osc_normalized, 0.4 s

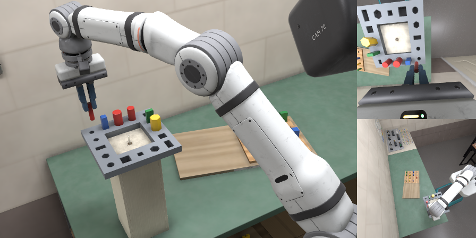R 670 224 1184, 0 -1 -100, 10 99 -1, 11. Camera -229 483 1738, 72 -41 -56, -54 -84 -7

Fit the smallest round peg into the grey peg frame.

[0.002, 0.049, -0.153, 0.000, 0.000, 0.000, 0.89]
